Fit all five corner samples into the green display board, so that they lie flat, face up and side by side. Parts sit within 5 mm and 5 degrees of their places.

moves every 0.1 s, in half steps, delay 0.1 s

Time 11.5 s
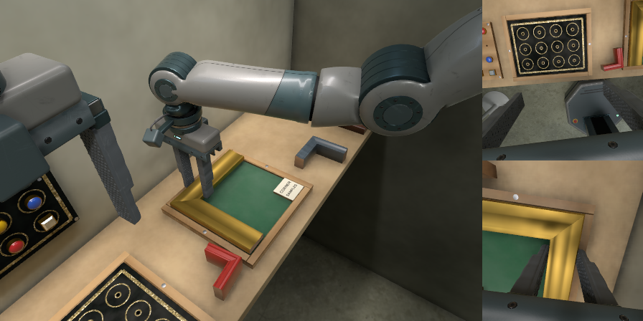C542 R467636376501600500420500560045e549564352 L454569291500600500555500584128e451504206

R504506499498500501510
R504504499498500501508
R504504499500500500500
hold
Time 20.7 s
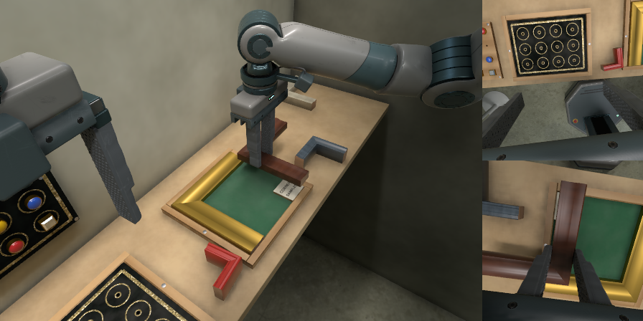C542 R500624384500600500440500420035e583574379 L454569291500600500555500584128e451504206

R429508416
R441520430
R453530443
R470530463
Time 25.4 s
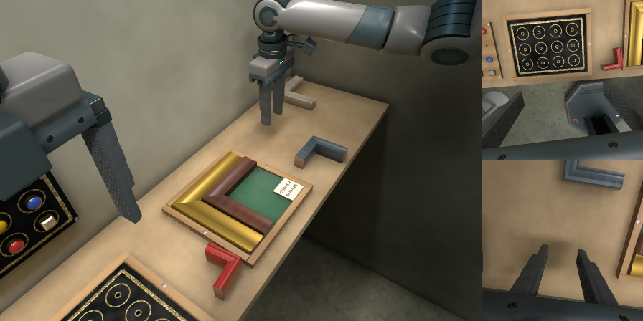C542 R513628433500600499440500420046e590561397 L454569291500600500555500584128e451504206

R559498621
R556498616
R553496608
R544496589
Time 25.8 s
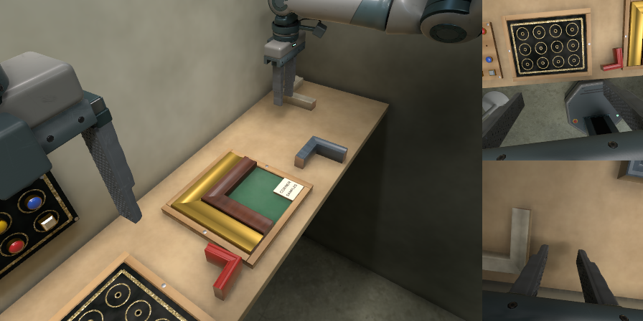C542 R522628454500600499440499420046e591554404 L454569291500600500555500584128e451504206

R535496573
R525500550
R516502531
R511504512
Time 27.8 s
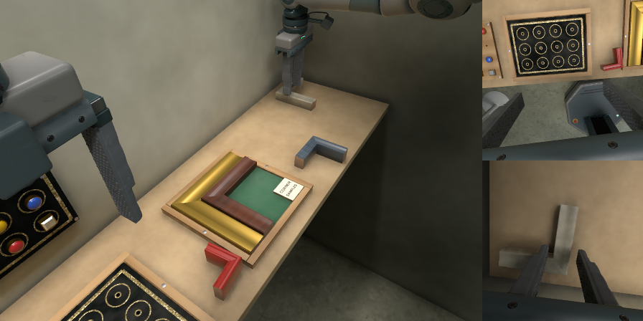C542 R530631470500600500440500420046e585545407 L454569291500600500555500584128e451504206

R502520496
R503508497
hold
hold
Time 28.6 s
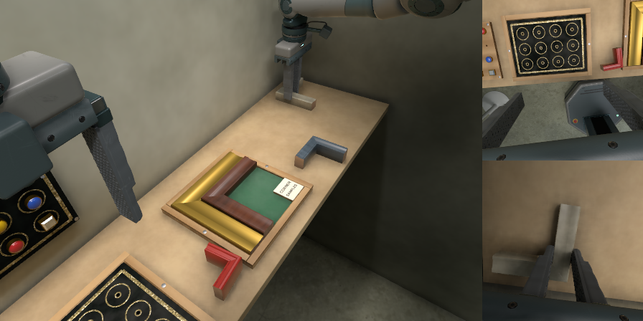C542 R529636470500600500440500420029e580543406 L454569291500600500555500584128e451504206

hold
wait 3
R505494493
hold
hold
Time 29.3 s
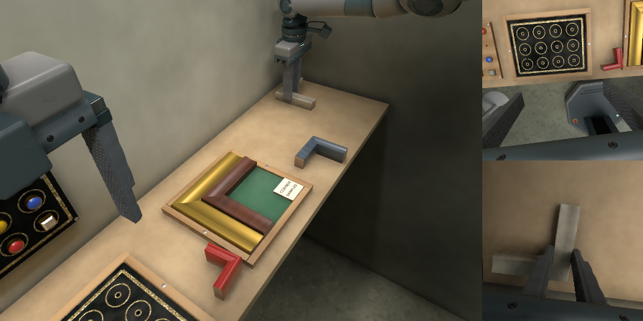C542 R529636470500600500440500420029e580543406 L454569291500600500555500584128e451504206

hold
R503484495
R502470493
R497448479
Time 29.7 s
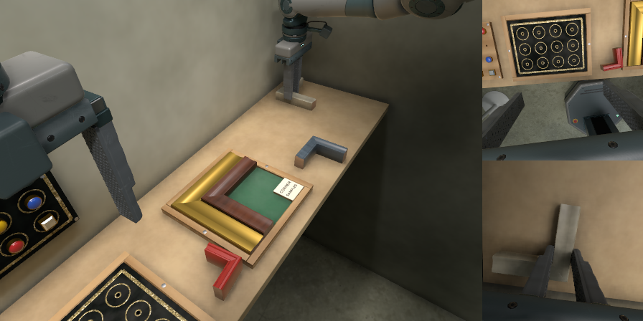C542 R529636470500600500440500420029e581544406 L454569291500600500555500584128e451504206

R493432461
R483432435
R474444413e539530493
R466466394
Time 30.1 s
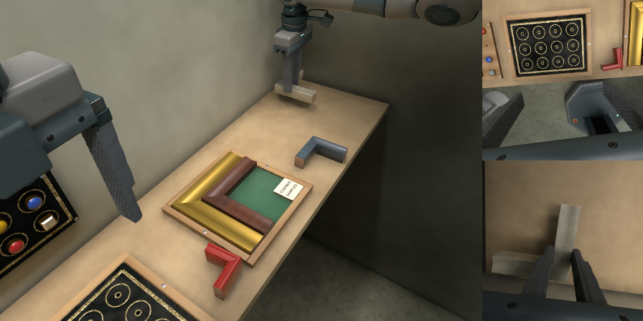C542 R528626465500600500440501420029e591549407 L454569291500600500555500584128e451504206

R461482383
R458494377
R457498373
R457500373
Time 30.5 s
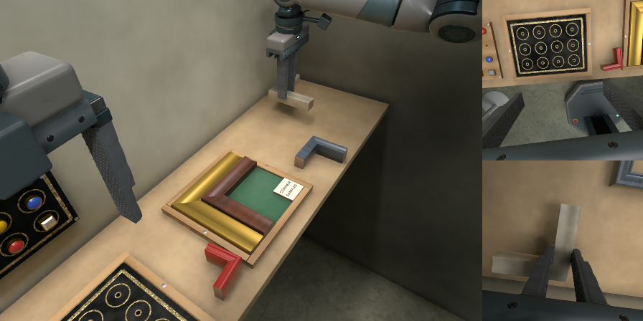C542 R522622446500600500440501420029e596556403 L454569291500600500555500584128e451504206

R458498374
R457498375
R458498377
R458498377
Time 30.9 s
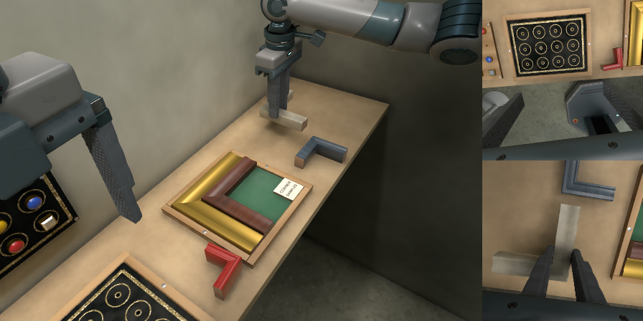C542 R514622424500600500440500420029e594564396 L454569291500600500555500584128e451504206

R458498377
R458498377500500500500
R458498377
R458498377
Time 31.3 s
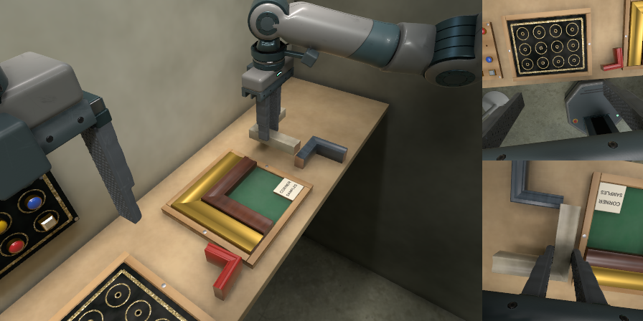C542 R506622403500600500440500420029e589570388 L454569291500600500555500584128e451504206

R460498378
R461498383
R466500392
R470512409
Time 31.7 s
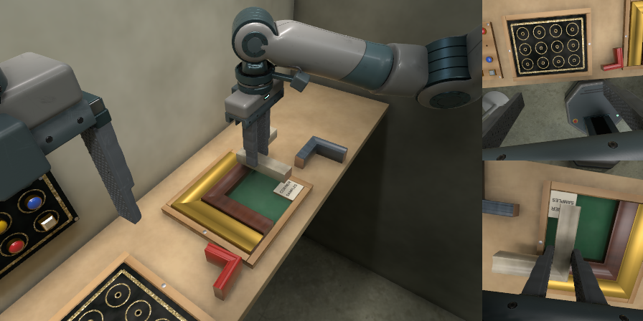C542 R499622382500600500440501420029e582574378 L454569291500600500555500584128e451504206

R476522428
R485526452
R491518468
R497510484
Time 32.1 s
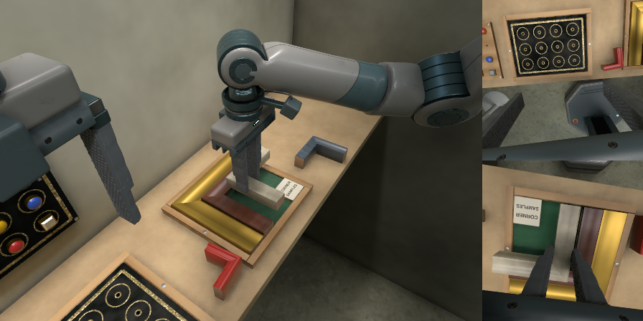C542 R494625368501600500440501420029e577577370 L454569291500600500555500584128e451504206

hold
hold
hold
hold
hold
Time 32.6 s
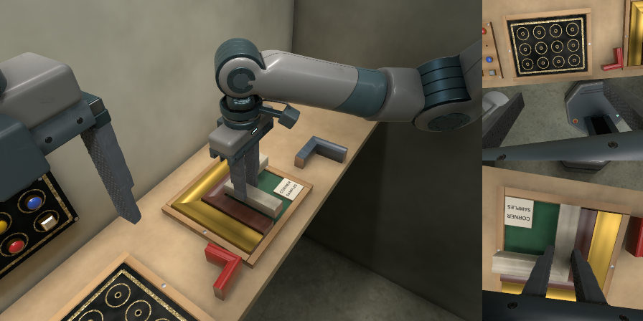C542 R493627366500600500440500420029e576577368 L454569291500600500555500584128e451504206

R503498503
R502500506
hold
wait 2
R501498502
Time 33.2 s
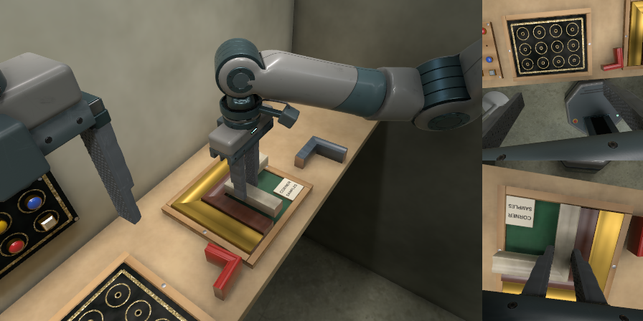C542 R493627366500600500440500420029e577577368 L454569291500600500555500584128e451504206

R500500500
R500504500
R500510500
R501518502
R503524500
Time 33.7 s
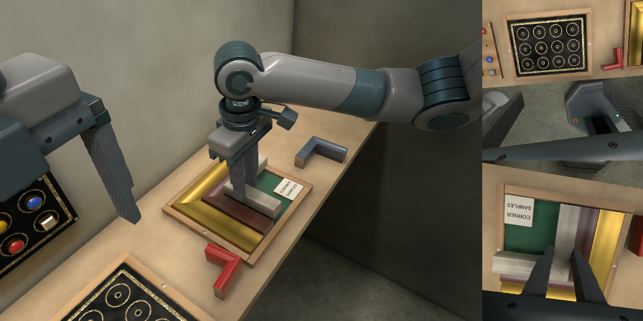C542 R493629367500600500440500420029e576577368 L454569291500600500555500584128e451504206

R503522500
R503518500
R503512500
R503510500500500500510
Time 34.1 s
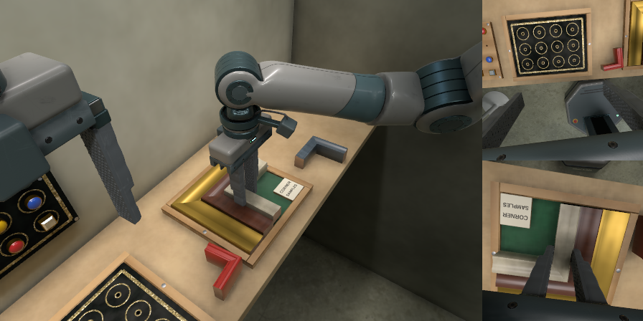C542 R492633367500600500440500420029e577578367 L454569291500600500555500584128e451504206

R503504500500500500508
hold
hold
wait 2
R503486500
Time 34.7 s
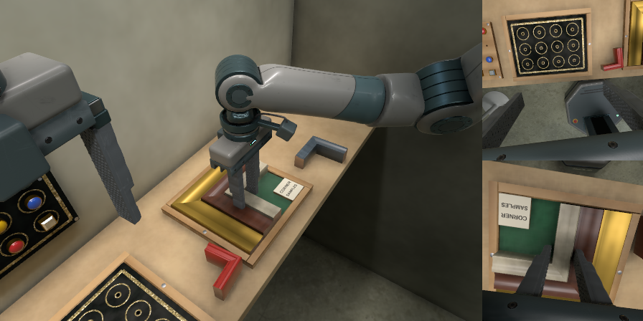C542 R493634367501600500440500420037e577578367 L454569291500600500555500584128e451504206

R503476500
R503466500
R506466500500500500503e493490514
R516474510
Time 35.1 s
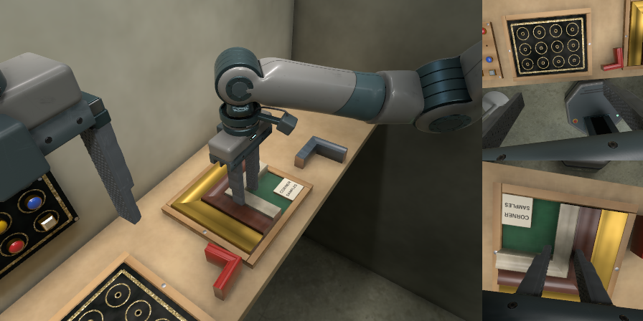C542 R493630367500600500440500420037e577577368 L454569291500600500555500584128e451504206

R532486525
R553496542
R570498555
R588498569
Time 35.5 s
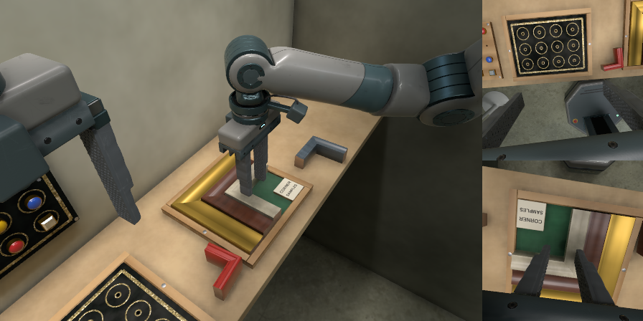C542 R498628371500600500440500420040e580577371 L454569291500600500555500584128e451504206

R596498578
R601500582
R601500582
R602498583
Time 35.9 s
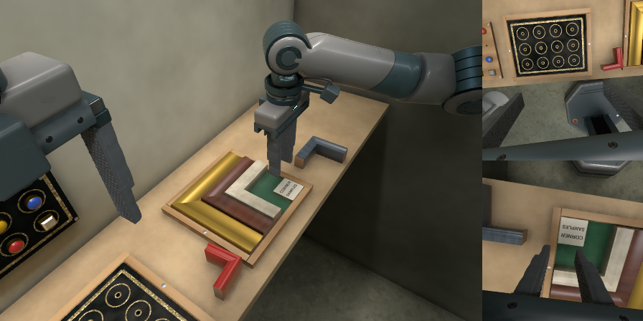C542 R514628385500600500440500420040e596578380 L454569291500600500555500584128e451504206

R601498582
R597498577
R589498571
R577498560
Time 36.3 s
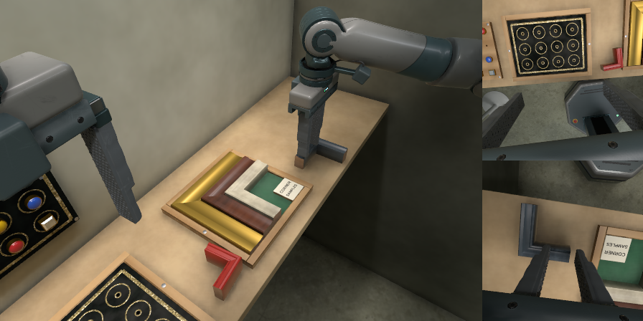C542 R531628399500600500440500420040e613576387 L454569291500600500555500584128e451504206

R562498549
R542500532
R528500520
hold
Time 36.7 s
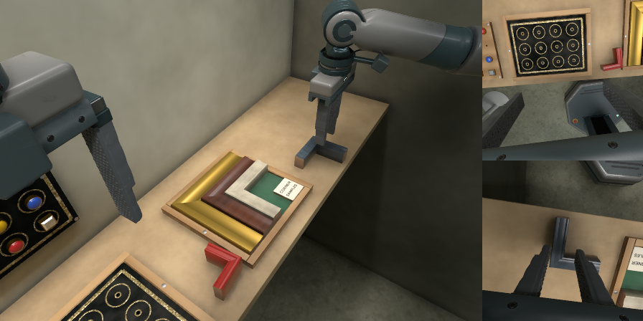C542 R542628407500600500440500420040e624573392 L454569291500600500555500584128e451504206

hold
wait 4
R500500497
hold
hold
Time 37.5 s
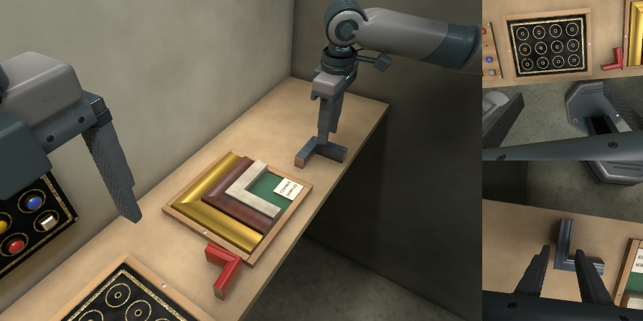C542 R543628408501600500440500420040e625573392 L454569291500600500555500584128e451504206

hold
R503504497
R503514497
R504524499
R504528499
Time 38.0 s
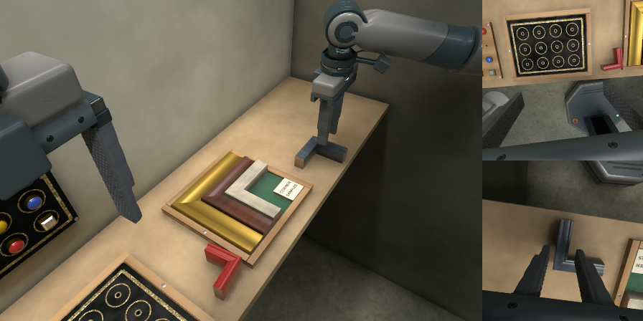C542 R543629408501600500440500420040e625573392 L454569291500600500555500584128e451504206

R503526497
R502520499
hold
R502502499
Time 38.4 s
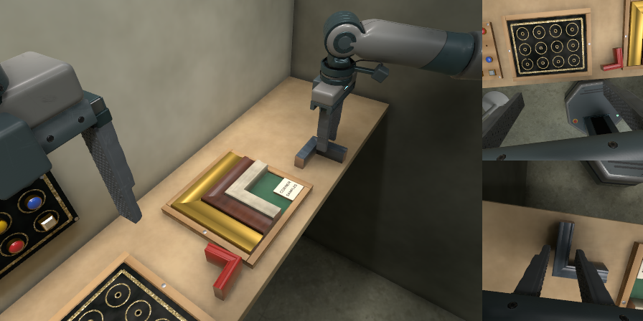C542 R543634408501600500440500420040e626574390 L454569291500600500555500584128e451504206

hold
R502498499500500500460
hold
hold
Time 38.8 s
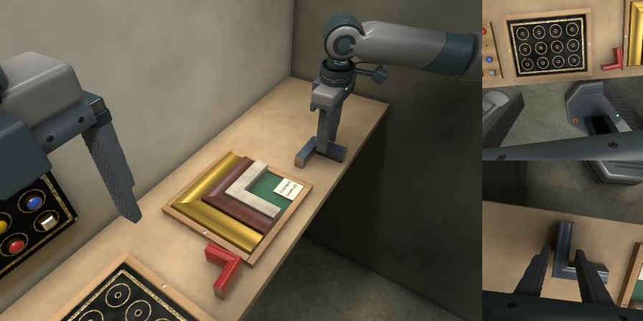C542 R543634408501600500440500420028e626574390 L454569291500600500555500584128e451504206

hold
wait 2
R502486499
R500472497
R493450492501490502500
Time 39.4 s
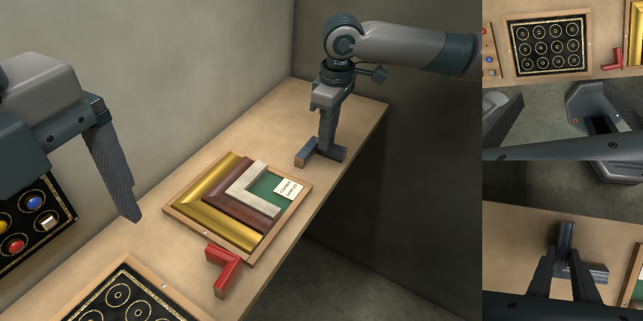C542 R543634408501600500440500420023e626574390 L454569291500600500555500584128e451504206

R481434485500478500500
R466434474500462500500e462470533
R451444466500448500500e452458542
R440466457500436500500e444462536
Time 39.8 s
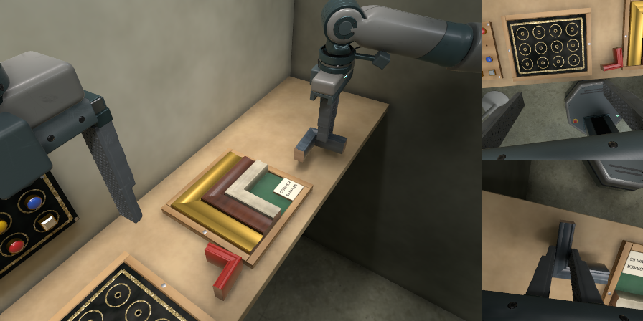C542 R540625406500600500449501414023e623571394 L454569291500600500555500584128e451504206

R435482453498428501500
R431494449497426500500
R431498449498424501500
R430498447500424500500
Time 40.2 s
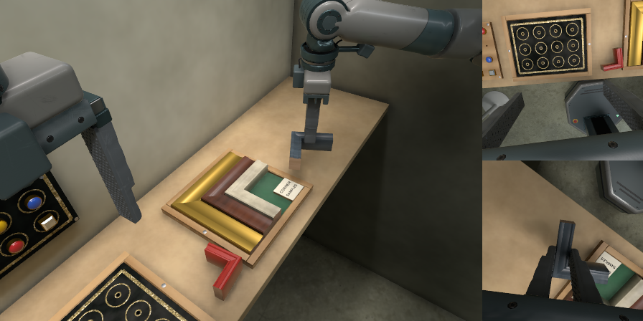C542 R529621398501600500488500401023e613566398 L454569291500600500555500584128e451504206

R431498449500424500500
R431496449498424501500
R431496449498424501500
R434496452500428503500
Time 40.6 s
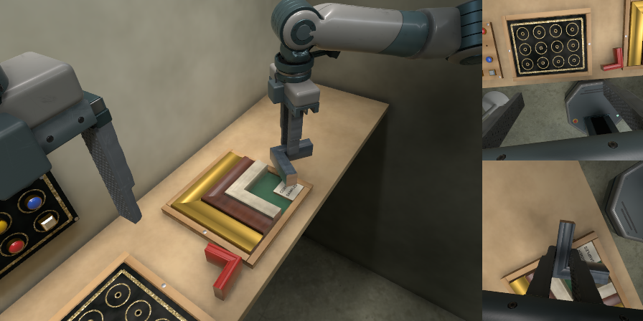C542 R516621389501600500534500406023e600564398 L454569291500600500555500584128e451504206

R438498456501432502500
R449504463500442500500
R459510469500454500500
R473514478498468501500
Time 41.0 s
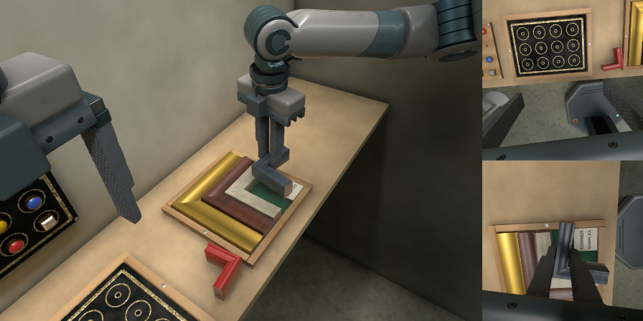C542 R505621381501600501570500428023e588561396 L454569291500600500555500584128e451504206

R482514486500480503500
hold
hold
hold
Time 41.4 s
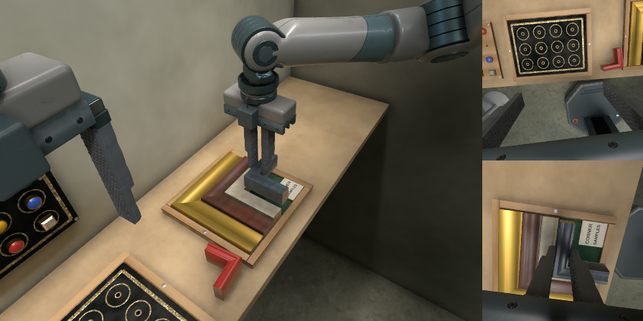C542 R500623378500600500580500440023e584561395 L454569291500600500555500584128e451504206

hold
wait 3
R504498502
hold
hold
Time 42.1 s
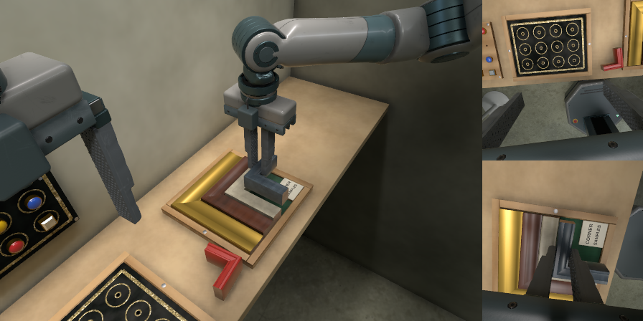C542 R501624378500600500580500440023e584561395 L454569291500600500555500584128e451504206

hold
R502498499
R499502498
R499506498
R500510500
R503518500
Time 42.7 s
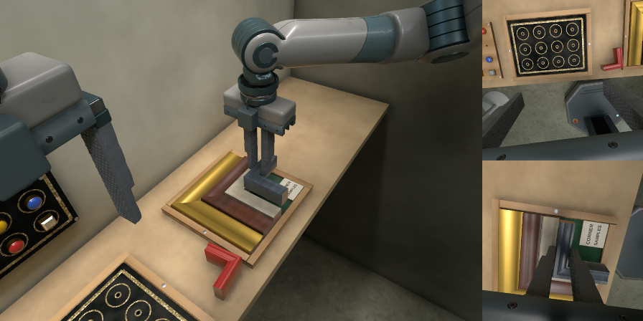C542 R500624378500600500580500440023e584561395 L454569291500600500555500584128e451504206

R504526499
R502530499
R502528499
R502520499
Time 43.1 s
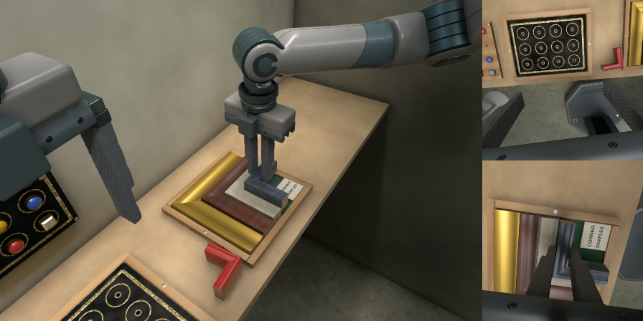C542 R500629379500600500580500440023e585562394 L454569291500600500555500584128e451504206

R502514499500500500510
R502506499500500500508
hold
hold
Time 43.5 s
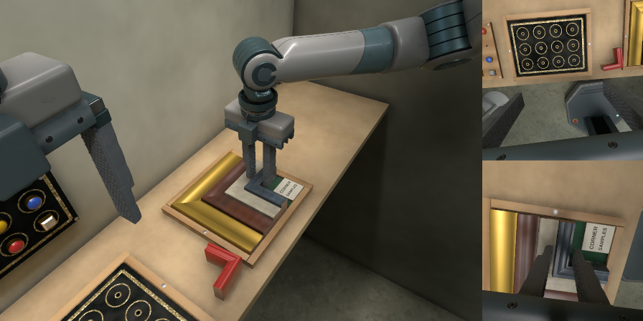C542 R500632378500600500580500440032e585563393 L454569291500600500555500584128e451504206

hold
R503498500
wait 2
R503486500
R503476500
R502466499
R500468497500502500503
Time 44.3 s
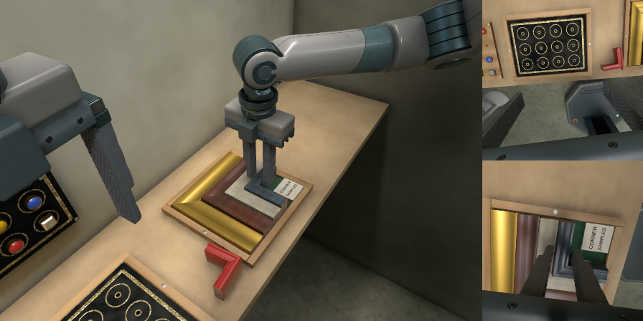C542 R500630379500600501580500440031e585563393 L454569291500600500555500584128e451504206

R498476489500510500500
R491488478500520500500
R484496461500534500500
R479498446500546500500
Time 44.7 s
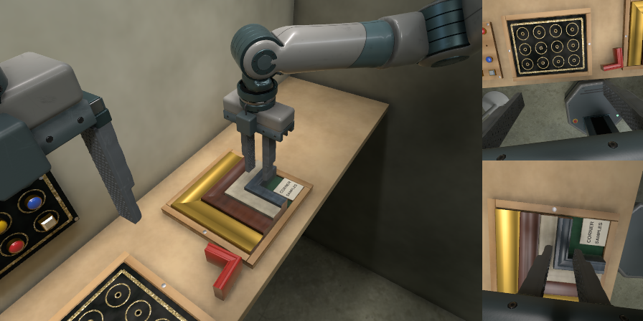C542 R500626377500600500577500436034e584562393 L454569291500600500555500584128e451504206

R476498436500558500500
R473498427500566500500
R471500424500570500500
R468498421500570500500
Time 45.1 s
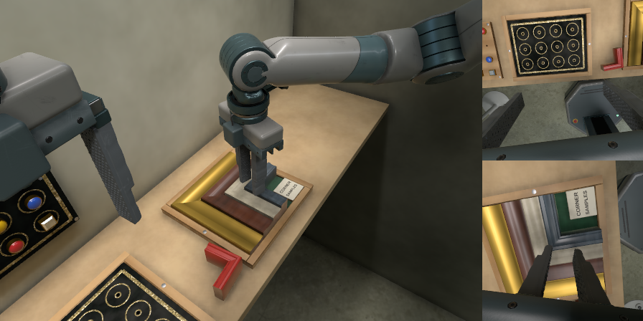C542 R495626367500600500552500415034e578567385 L454569291500600500555500584128e451504206

R468498421500570500500
R468498421500570500500
R469498423500572500500
R472500423500570500500
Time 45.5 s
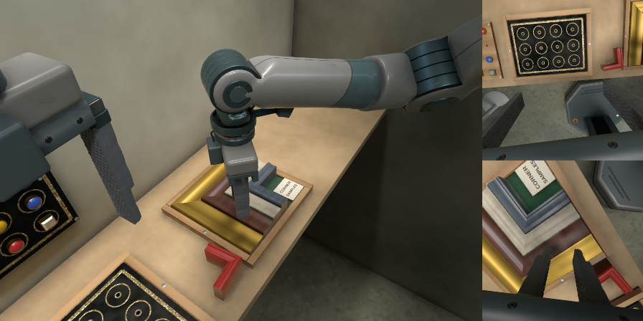C542 R489626353500600500512500401034e571572372 L454569291500600500555500584128e451504206

R472498426501568502500
R475498432501562502500
R478498442501552502500
R483498456500542500500
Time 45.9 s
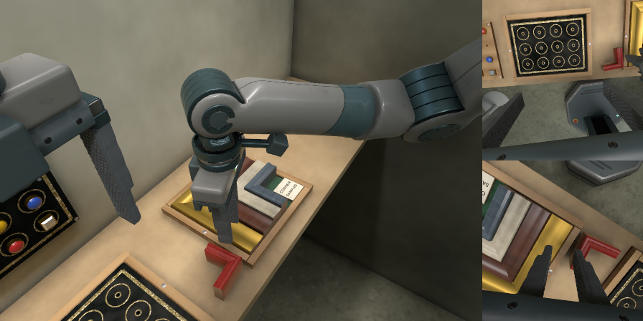C542 R484626340501600500471500404034e565575358 L454569291500600500555500584128e451504206

R489498470500530500500
R494498481498518501500
hold
hold
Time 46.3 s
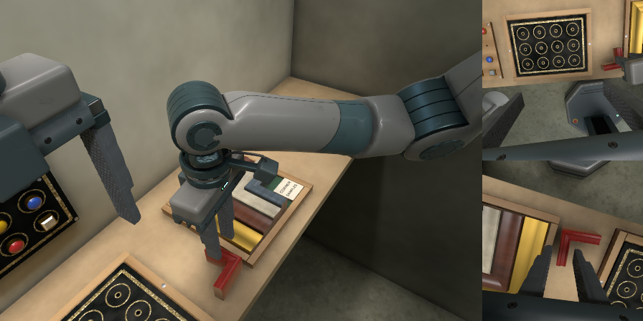C542 R481626333501600500451500413034e563576350 L454569291500600500555500584128e451504206

R502498499500502500500
hold
hold
R504504502
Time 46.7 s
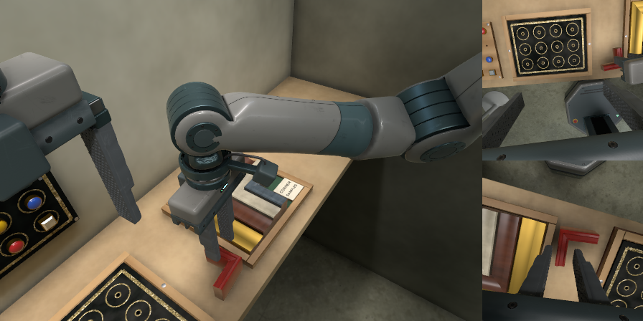C542 R481626333500600500450500413034e562576350 L454569291500600500555500584128e451504206

R506514500
R506524500
R504528499
R503524500
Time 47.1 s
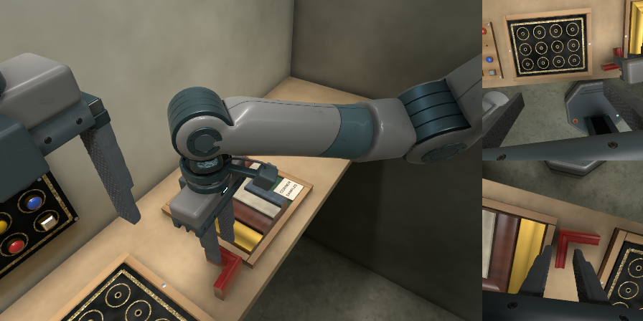C542 R481629333501600500450500414034e563577349 L454569291500600500555500584128e451504206

R503518500
hold
hold
hold
